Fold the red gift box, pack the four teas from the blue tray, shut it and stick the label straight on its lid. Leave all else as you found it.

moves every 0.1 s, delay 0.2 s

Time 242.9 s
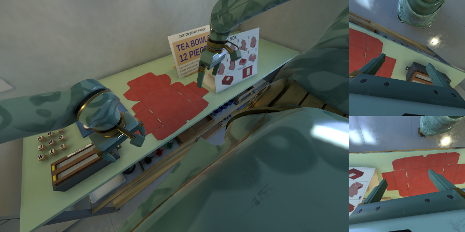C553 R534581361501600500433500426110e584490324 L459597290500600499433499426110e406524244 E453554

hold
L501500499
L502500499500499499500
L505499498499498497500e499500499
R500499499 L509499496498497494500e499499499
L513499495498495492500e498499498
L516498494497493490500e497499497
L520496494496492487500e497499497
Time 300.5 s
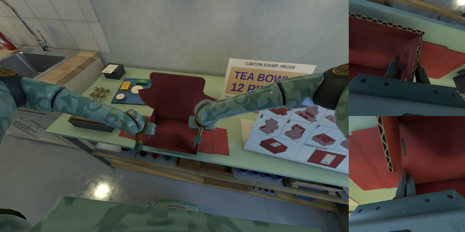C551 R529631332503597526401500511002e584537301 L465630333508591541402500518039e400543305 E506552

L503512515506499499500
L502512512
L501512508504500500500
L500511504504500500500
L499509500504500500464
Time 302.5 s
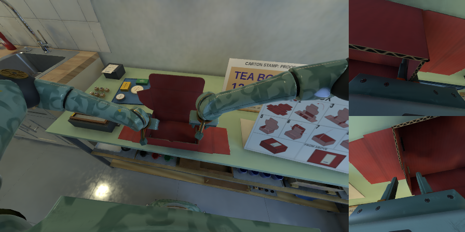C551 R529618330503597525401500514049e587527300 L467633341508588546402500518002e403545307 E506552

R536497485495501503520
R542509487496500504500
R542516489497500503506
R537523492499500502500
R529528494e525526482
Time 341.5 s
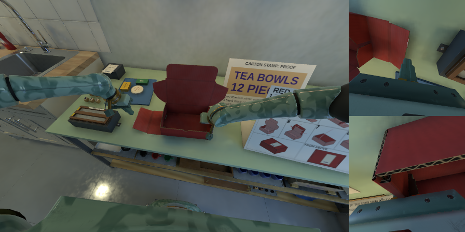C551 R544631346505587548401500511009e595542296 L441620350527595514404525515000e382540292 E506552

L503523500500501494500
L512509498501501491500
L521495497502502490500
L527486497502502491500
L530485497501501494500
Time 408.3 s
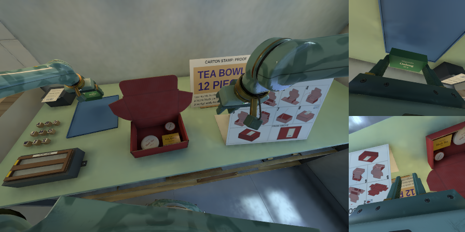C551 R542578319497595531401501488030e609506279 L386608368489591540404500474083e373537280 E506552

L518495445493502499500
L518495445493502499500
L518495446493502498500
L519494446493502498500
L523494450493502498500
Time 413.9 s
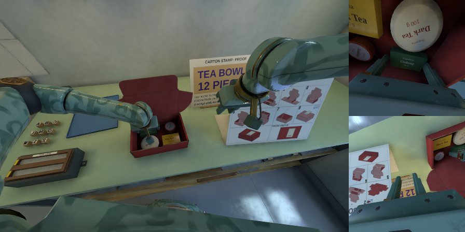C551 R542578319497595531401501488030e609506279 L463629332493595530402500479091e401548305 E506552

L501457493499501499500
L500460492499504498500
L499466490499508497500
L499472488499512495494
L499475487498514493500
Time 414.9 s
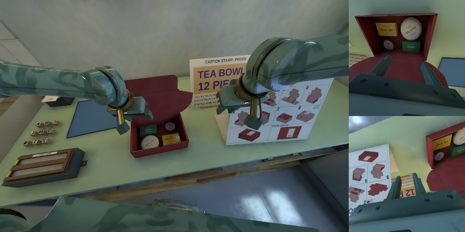C551 R542578319497595531401501488030e609506279 L464592321516595526401514508073e384531293 E506552

hold
L500500500500500500494
hold
L500500499500500500494
L500500499
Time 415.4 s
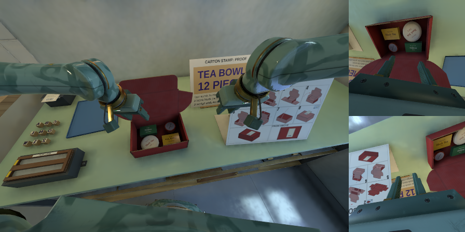C551 R542578319497595531401501488030e609506279 L464590320520595524402517514061e382531291 E506552

L500500499500499500495 B499500501
B495498510
B486494526
B476490544
L500498497 B469488557
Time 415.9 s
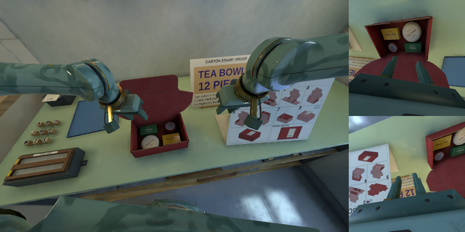C551 R542578319497595531401501488030e608506278 L464590320520595524402517513050e382531288 E506552

B465486565
B465485565
B468486560
B474489547
B483493531
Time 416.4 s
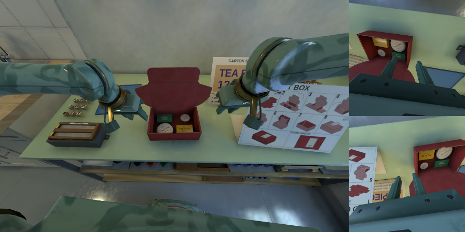C551 R542578319497595531401501488030e608506280 L464590320520595524402517513050e382531288 E506552

hold
hold
hold
hold
hold
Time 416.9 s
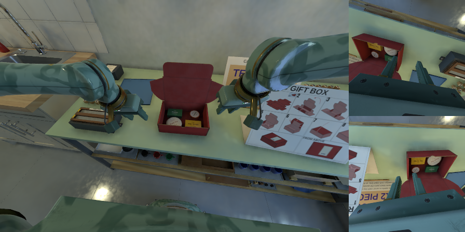C551 R542578319497595531401501488030e609506278 L464590320520595524402517513050e382531291 E506552

hold
hold
R503499508500493500500 L501496509501508500500
R506498516500486500503 L501493518502515501500
R507499521500483500500 L502492524502519501500
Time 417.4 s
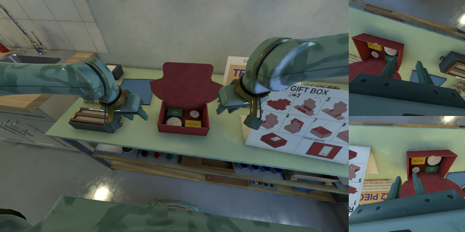C551 R542578319497595531401501487030e609507278 L464590320520595524402517514050e382531291 E506552

R507499521500483500500 L503492524502519501497
R506498520500483500500 L502492523502519501500
R507498519500483500504 L501492522503519501500
R507499519500483500500 L501492522503518501500
R507499520500483500500 L502491523503519501500
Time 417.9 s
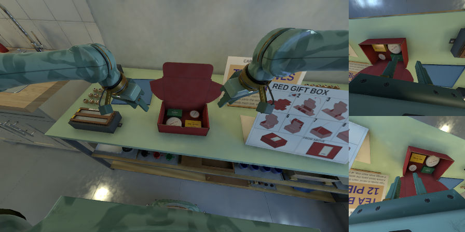C551 R545577329488595529408501461033e613513278 L465586331526595520411515543047e384532293 E506552

R506498520500483500500 L502491523502519501500
R506498520500483500504 L501492523502519501500
R507499519500483500500 L501492522503518501500
R507498519500483500500 L501492522503519501497
R507498519501483500500 L502492522503519501497
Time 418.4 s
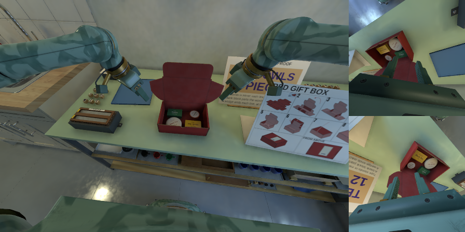C551 R548577339480595523424500435041e614519280 L465582343530594514431512571047e388533297 E506552

R507499519501483500504 L502492523503519501500
R507499519500483500500 L502493523502518501500
R506499519500483500500 L502494522502518501500
R505500519500483500500 L503496522503519501500
R504500520500483500500 L503498522503519501500
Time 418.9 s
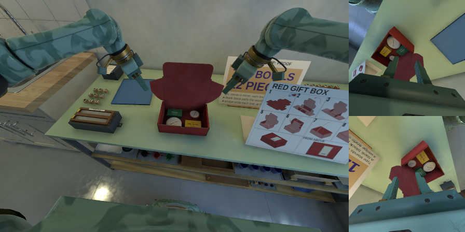C551 R552576351473595515451499413045e609525285 L466578357532594506462507592044e398534304 E506552

R503501520500483500500 L504500523503519501500
R503502520500483500500 L505501523503518501500
R503502519501483500500 L506501522503518501500
R503502517501485500500 L505500520503517502500
R502500511501490500500 L503500512502511501500
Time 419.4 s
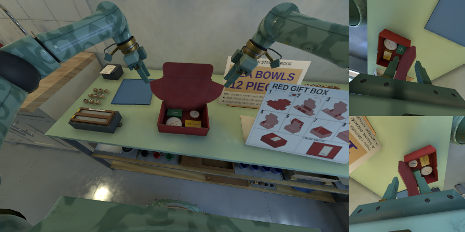C551 R554577360470595506477499403045e601528292 L468577367532595499492503600044e408535309 E506552

R501500504
hold
hold
hold
L500500500
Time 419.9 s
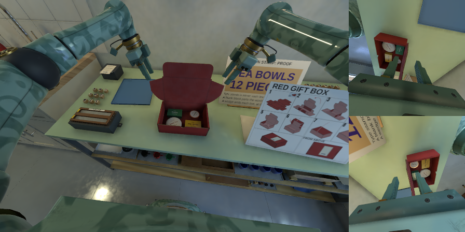C551 R555578365469595502492499400045e595530296 L469578373531595496508501600044e417535313 E506552

R497506500500501500491 L502507500500500500492
R492519500499502500500 L506519498500498500500
R489529500499502500488e496511503 L509529498499498500493
R489531501499502500500 L509531498499498500500
R490529500500501500493 L509530498500499500493
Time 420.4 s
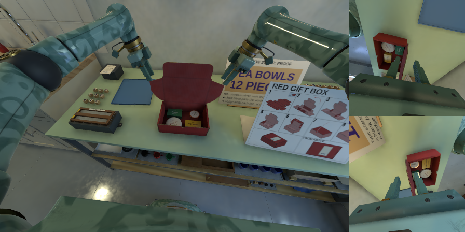C551 R553581366469595502491499400036e594532297 L470581373531595497507501600036e417537313 E506552

R490528499 L509527498
R492522500 L507521498
L504510499
hold
hold
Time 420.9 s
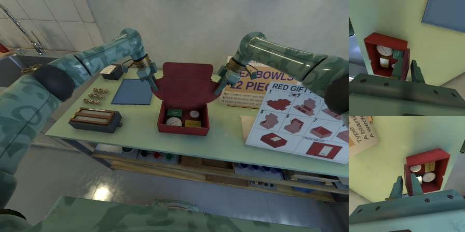C551 R548596366469595502489498401022e591539298 L474596372531595496506502600022e419545313 E506552

R500499499500500500478 L499499499500500500478
R500500499
hold
hold
R500500498500505500500 L500500498500495500500e496497500
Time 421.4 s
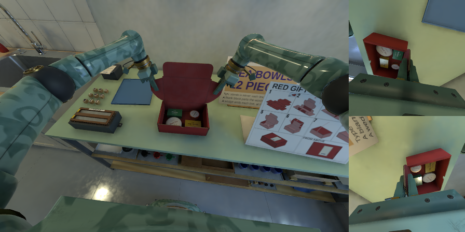C551 R548597366469595502489498401003e591539298 L475597372531595496506502600002e419546313 E506552

R500500496500512499500 L501499496500488500500e489495498
R499500495500518499500 L501499495500483500500
R498500494500520499500 L501499494500481500500
R498500494500520499500 L501499494500481500500
R498500494500520499500 L502499494500480500500
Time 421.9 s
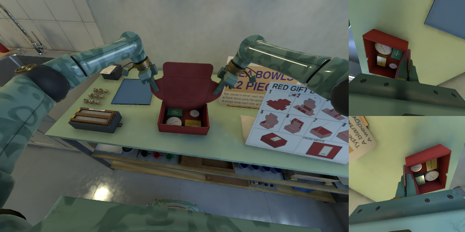C551 R548597365470595507474499403002e595538296 L475597371531595501491502600002e415544312 E506552

R497500495500520499500e506489496 L502499494500480500500
R497500495499520499500e504487496 L503499494500480500500
R496500495499520499500 L503499494499480501500
R496499495499520499500 L503499494499481501500
R496500495500519499500 L504499494500481501500
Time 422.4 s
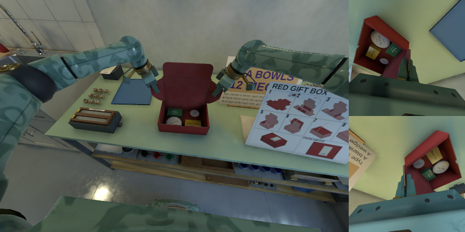C551 R546597362474595518442499419002e600533293 L475597368528595513457501590002e409543310 E506552

R496500496500519499500 L504499495500481500500
R495500496500520499500 L504499495500480500500
R495500496499519499500 L504499495500480500500
R494499496499519500500 L505499495500480500500
R494499497499520500500 L505499496499481500500
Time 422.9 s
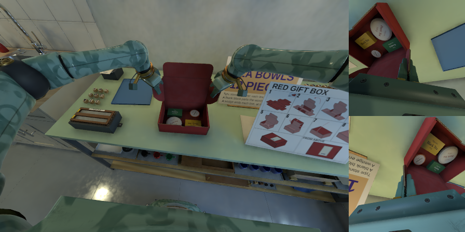C551 R544597360482595525417499444002e600529293 L477597366522595522428501570002e408540309 E506552

R494500498500520499500 L505499497500481500500
R494500498500520499500 L506499497500480500500
R494500498500519500500e487489505 L506499497500481500500
R494499498500519500500e484488506 L506499497500481500500e513489504
R494499499500519500500 L506500497500481500500
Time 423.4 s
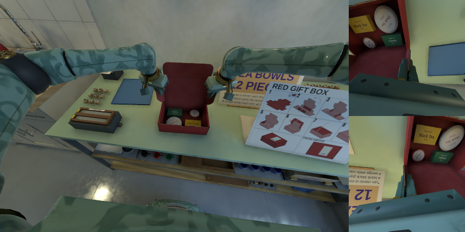C551 R542597359493595530403499478002e596524295 L480597364512595528408500539002e412536311 E506552

R493499499500519500500 L506500498500480500500
R494500498502517500500 L505501497502483500500
R494502496506514500500 L504502495506487499500
R496504493511509499500 L502504492511492498500
R498506490515504498500 L500506489515496498500
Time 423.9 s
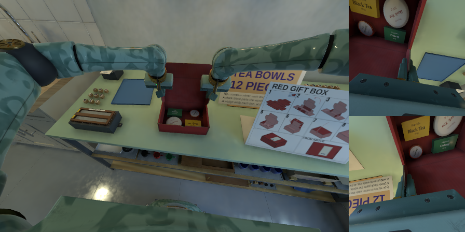C551 R539597358504594533401499514002e588518297 L483597363501594533400500503002e418531313 E506552

R499508488518500497500 L500508488518499498500
R499509488519499497500 L499509488519501498500
R499511488519499497500e507520502 L499510488519501498500
R499512489519499497500e510535503 L499511489519501498500
R500512491518499497500e511545502 L499511490519501498500
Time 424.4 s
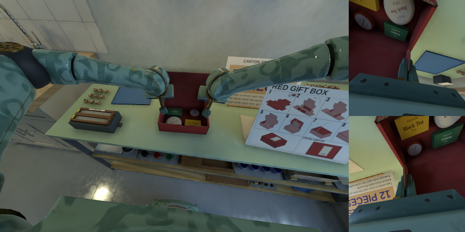C551 R538600353508580560402496518002e590520296 L482601358502580560400503499002e414535312 E506552

R500512492518499496500e510550500 L499511491518502499500
R500513493518498495500e509554497 L499512492519503500500
R501514494519497495500e508554493 L499512493519504500500
R501514494518497494500e506553490 L499512493519504501500e498538493
R501514494518497494500e504552486 L499512493519504501500e494546487
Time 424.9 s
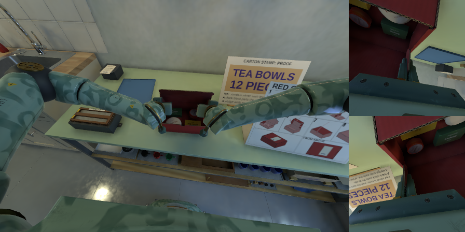C551 R537605349509557582401495514002e595539296 L482606354504557582400503503002e414544311 E506552

R501512495514498495500e502540487 L499509494515503501500e493538487
R501507496 L500504496508502500500
hold
L501499499
R501501500500500499500
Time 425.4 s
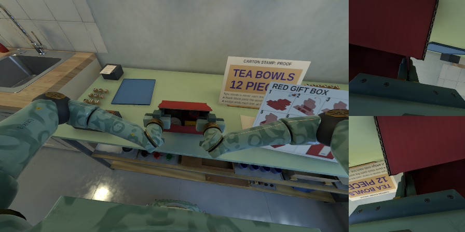C551 R538611346508533594400499508002e598560291 L481611351507533594400500508002e412562307 E506552

hold
hold
hold
L501499499500501500524
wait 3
L498496491500501501500
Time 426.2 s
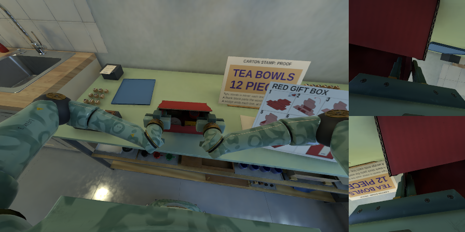C551 R538611346507532594400499508002e598560291 L481611351508533594400500508026e412562307 E506552

L496490474
L493486464499502502505e488507493
L492486466497503503500e487501494
L489488478493504504504e483488497
L485492492488505505500e478471499
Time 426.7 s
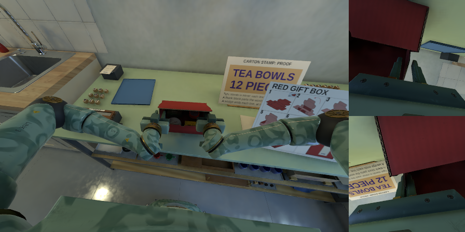C551 R538610346507532594400499508002e598560291 L480607340510534593401498511031e407563304 E506552

L482494501484507505505
L482494504482507505500
L481494503482507506504
L481494503482508506500
L482494503482508505504
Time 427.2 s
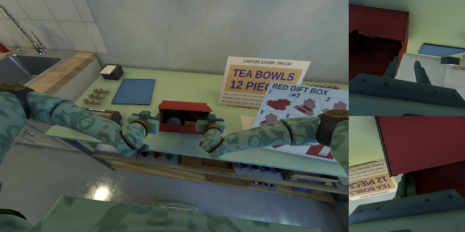C551 R538611346507532594400499508002e598560291 L473603337515554583402495521041e397549303 E506552

L483493503483507505500
L487490502485509506506e487470488
L494486501487512507500
L501482500489514508506
L506480499491515509500
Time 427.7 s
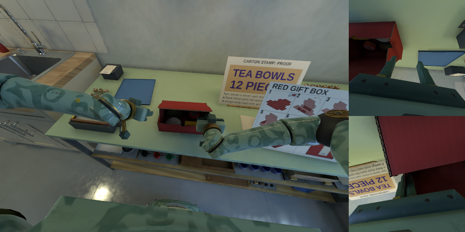C551 R538611346507532594400499508002e598560291 L463599338520579558408494539055e386530295 E506552

L508479499492516509506
L509479499492516508500
L509479499492516508506
L508478499493516509500
L508478499493516509506
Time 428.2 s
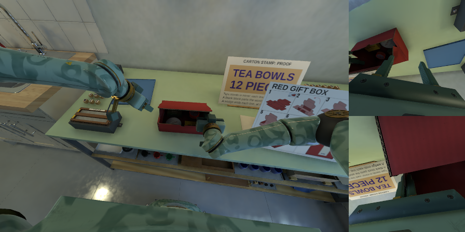C551 R538611346507532594400500508002e598560291 L466590338521589540421491561067e389520295 E506552

L509480499492516508500
L514486498492517507505
L521494498492517506500
L528503497492517506505
L532508497493517505500
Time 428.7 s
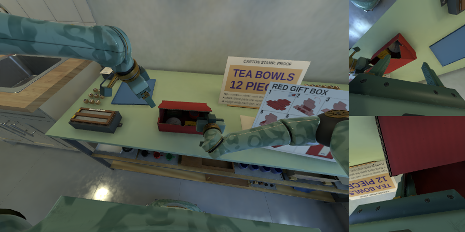C551 R538611346507532594400500508002e598560291 L472579338517596522444491583084e397512299 E506552

L535511496492518504505
L535511497492517503500
L534511497493517503505
L535511497493517503500
L534512497492517503505
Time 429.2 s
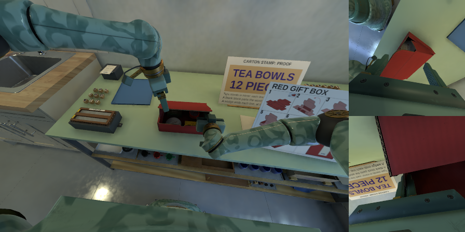C551 R538611346508532594400500508002e598560291 L490584336513599501476502597099e419516310 E506552

L534512497492517503500
R500501501499500499518 L529512495494515503500
R501501503499499498500e501502499 L521514492496511502500
R500497498500499498508 L511513492498506501500
R498493484500499498500 L504511492
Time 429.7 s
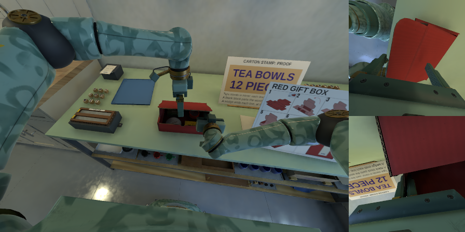C551 R538611346507533594400501508020e598560291 L506590335505599485505515599104e439523314 E506552

R497489471 L500506494500501500503
R497487464e507511490
R502489468497499500500e511503491
R508493480491498501500e517488493
R516497491486497502500e523473492
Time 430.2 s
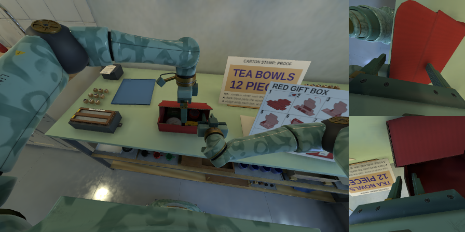C551 R537607335507533594400503506027e602563287 L508594332503599484509516598107e440525315 E506552

R520498497483496503500e527463490 L500500499
R522499498481496503500e528460486
R523499499481496503500e527462482
R523498499481496503500
R522499499481495503500
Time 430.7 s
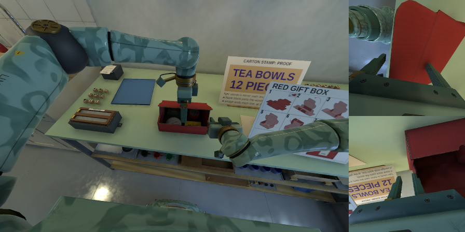C551 R546605331499558582400500499027e615546280 L508594332504599484509516598107e440525315 E506552

R519498504482493502492 L500502498
R515497514485490502500 L500505496
R510496525488487502491 L499508494
R506495534490484502500 L499510493e498502500
R502495538491482502490 L499512492e499502500
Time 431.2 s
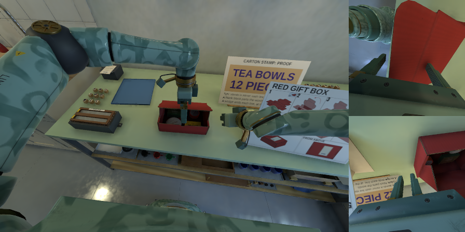C551 R556605335487579560401494487010e623534272 L508595331504599484509516598107e440526315 E506552

R501495539492481502500 L499513492
R494498538494481502500 L499511493
R484503537495481501500 L499507496
R475509537495481500500
R470512536494481499500 L500501498
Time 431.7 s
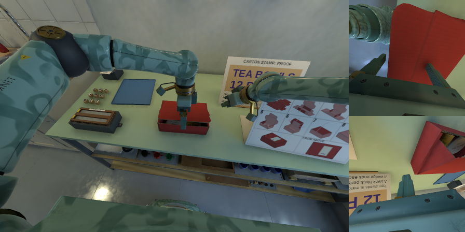C551 R555604355468585541410487458000e613529283 L507601328504599484509515598107e439528315 E506552

R468513534495480499500
R466514532495480500500
R463516525496481500500 L500500499
R457519513497483500500
R452521503499485500500
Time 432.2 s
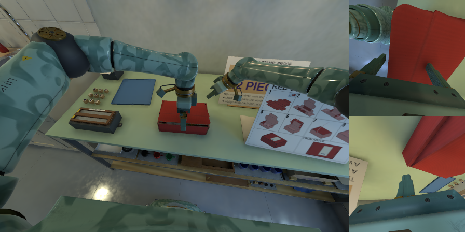C551 R542609372459588522427483434000e594541297 L508601328503599484509515598107e439528315 E506552

R449524496500485501500
R459520494500488501500
R478511496
hold
R501500499
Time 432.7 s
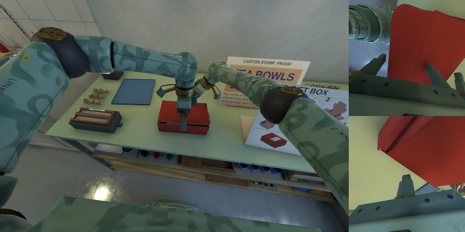C551 R518620375453588507449479417000e562554303 L508601328504599484509516598107e439528315 E506552

hold
hold
R500500497 L499503497499500500500
R500501494 L499507495498500500500
R500501492 L499508495
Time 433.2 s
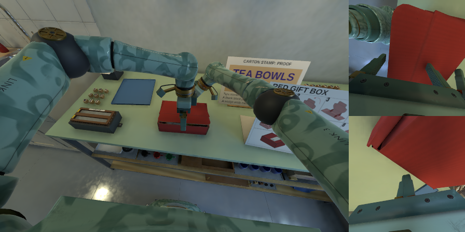C551 R517620375453588507449479417000e562554303 L508601328504599484509516598107e439528315 E506552

R499501492 L499507496500499500500
R499500495 L500505499
R500500497 L500504501501500500500
L500503505
L500502507501500500500
